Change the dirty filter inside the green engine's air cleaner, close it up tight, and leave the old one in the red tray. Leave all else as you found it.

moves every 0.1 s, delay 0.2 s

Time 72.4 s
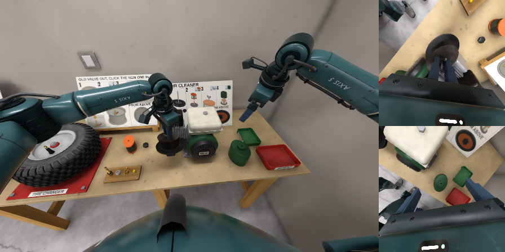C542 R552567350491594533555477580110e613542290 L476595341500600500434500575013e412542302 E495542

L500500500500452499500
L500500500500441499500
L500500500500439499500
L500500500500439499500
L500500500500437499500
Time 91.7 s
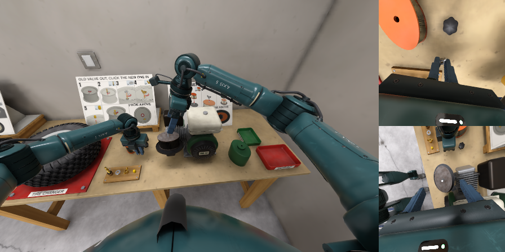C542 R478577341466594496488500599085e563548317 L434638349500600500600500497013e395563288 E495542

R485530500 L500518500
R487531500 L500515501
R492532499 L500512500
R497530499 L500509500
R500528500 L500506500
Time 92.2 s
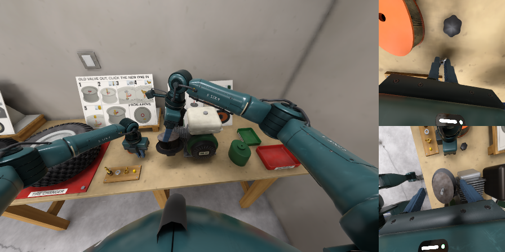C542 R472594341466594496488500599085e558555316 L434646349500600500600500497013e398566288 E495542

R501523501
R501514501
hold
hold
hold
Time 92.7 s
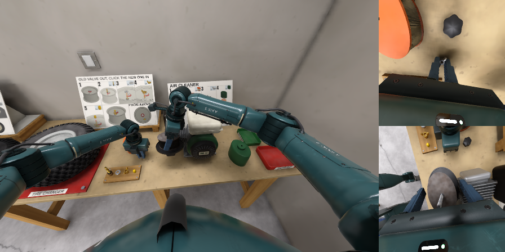C542 R472601342466594496488500599085e559559315 L434646350500600500600500497013e398567288 E495542

R500500500500500500466 L500502500500500500540
L500501500500500500540
L500500500500500500540
L500496499500500500540
L500486500500500500540
L499474501500500500540
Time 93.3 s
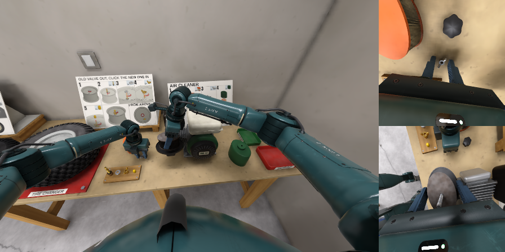C542 R472601341466594496488500599060e559559315 L434646349500600500600500497040e398567288 E495542

L496462504503496501532
R500499500500500500492 L491458507506492502500
L486463512509488503500
L482472515511486503500e488483496
L478482517511485502500e489488494
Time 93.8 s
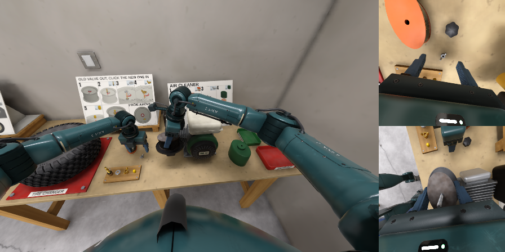C542 R472601341466594496488500599058e559559315 L431630352498600506600502505085e392559286 E495542

L475488519512485502500
L473494521512486502500
L474497521512487502500
L478500517510489501500
L484500512507492501500
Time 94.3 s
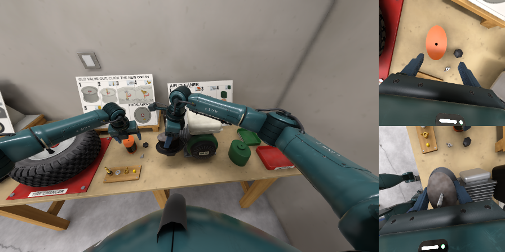C542 R472601341466594496488500599058e559559315 L419622361489596525595502532085e387556284 E495542

L490500507504495501500
R500500500
hold
hold
hold
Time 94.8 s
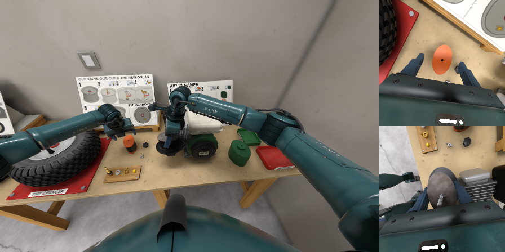C542 R472601341466594496488500599058e559559315 L413623366485593533591500542085e387556283 E495542

R500485500 L500511503500501500500
R499470500 L500521507500502500500
R499458501 L500528507
R500455500 L500528505500501500500
R500452500 L500527501
R501453500500501500500 L500521500
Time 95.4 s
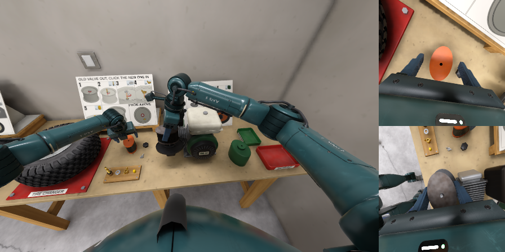C542 R472586341466594496488500599058e558551316 L413633368486594532592500540085e391561285 E495542

R506453501500503499500 L500513500
R515459501499507499500
R532476502498514497500
R549493503498521496500
R557503504497525495500
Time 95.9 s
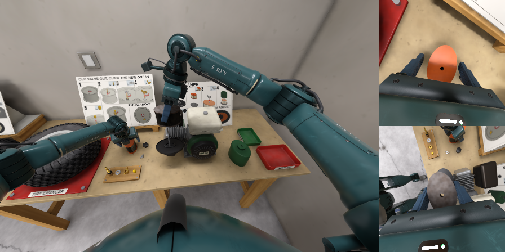C542 R479565342468595498499501600058e562540317 L413639369486593533592500540085e393564285 E495542

R559506503497526495500
R558506503497526495500
R558507503497525495500
R557507503497525495500
R557509503497526495500
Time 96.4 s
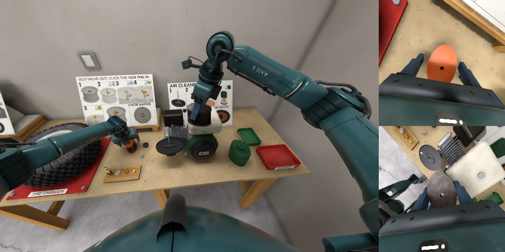C542 R509567344477597507544504590058e585542311 L413639369486593533592500540085e392564285 E495542

R557511502498526495500
R557514502499526496500
R556516503500526496500
R554518503500526497500
R553522503501526497500
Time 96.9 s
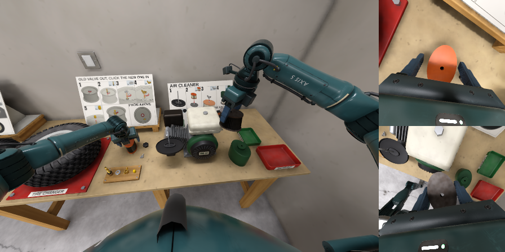C542 R542575346490599513584501555058e604543299 L413639369486593533592500540085e392564285 E495542

R552525502502526498500
R552527502503526498500
R551529502504526498500
R549531503505526499500
R548532503505526499500
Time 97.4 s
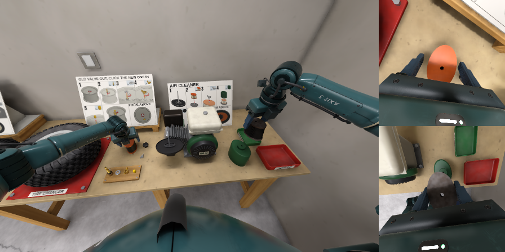C542 R569589347501598520600497509058e618547283 L413639369486593533592500540085e392564285 E495542

R548531502505525499500
R548532502505525498500
R548532502505526498500
R548531502505526499500
R548531501504525499500
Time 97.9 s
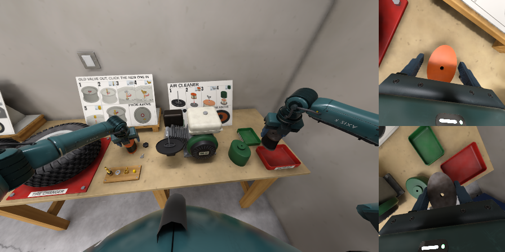C542 R595606349513596525593497462058e625548271 L413639369486593533592500540085e392564285 E495542

R546530500504524499500
R538525500504520499500
R529519500504515499500
R517510500502509499500
R506503500
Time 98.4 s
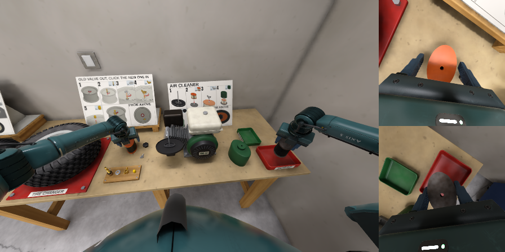C542 R615620349523594525573500432058e626550267 L413639369486593533592500540085e392564285 E495542

hold
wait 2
R498509503 L500500500500500500466
R497519505
R497527505e495507509
R498527502
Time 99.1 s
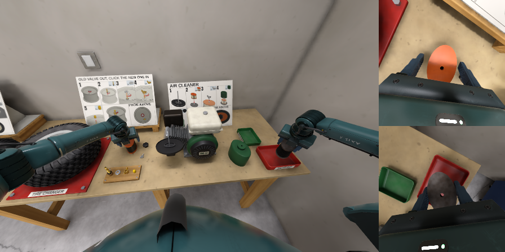C542 R615622350523594524572500431058e625552269 L413639369486593533592500540078e392564285 E495542

R499522501
R500517500
R500514500
R500511500500500499500 L500500500500500500493
R500506499
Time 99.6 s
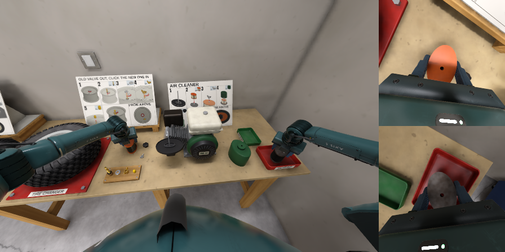C542 R614634351523594524572500431058e623555272 L413639369486593533592500540058e392564285 E495542

hold
hold
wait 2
R500502500500500500527 L500486500
R500501500 L502472499500502500500
R500500500 L508459497500507500500
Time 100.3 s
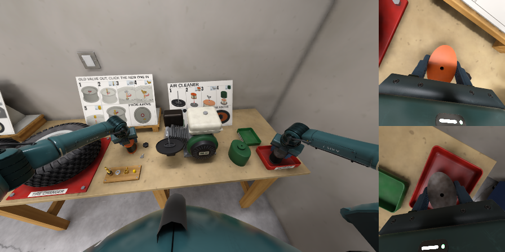C542 R614636351524594525572500431058e623556272 L413639368486594533592500540058e392563285 E495542

R500497500 L516456494499513500500
R499490499 L524456492499520500500
R499483499 L531460489498525500500
R499477499 L534461487498527500500
R499473499 L534462487498528500500
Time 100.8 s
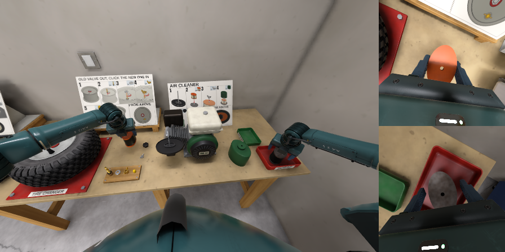C542 R614633351524594525572500431085e624554271 L423615365495594535599500513058e386554283 E495542

R498475498 L534462487498528500500
R498481498 L535462487498528500500e501483504
R499490500 L535462487498528500500e504482507
L535461486499528500500
L534462486499528499500
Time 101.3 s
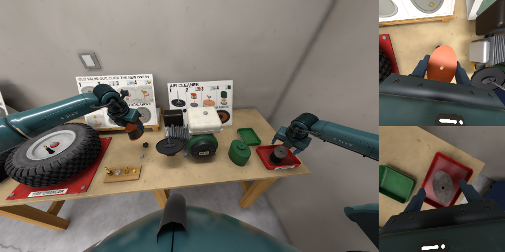C542 R613622350524594525572500431085e625551269 L439597359510595531594500467058e386546284 E495542

L533462486498528499500
L533462486498528500500
L534462485498528500500
L534466485499528500500
L534472485500528500500
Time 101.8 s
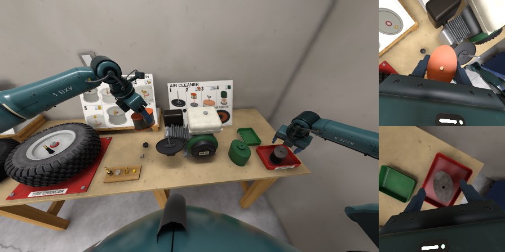C542 R613622351524594525572500431085e625551269 L458574350525595517561498421058e391538290 E495542

L534484485501527498500
L534496486501525497500
L528506488502521497500
L521509491502515498500
L511508495501508498500
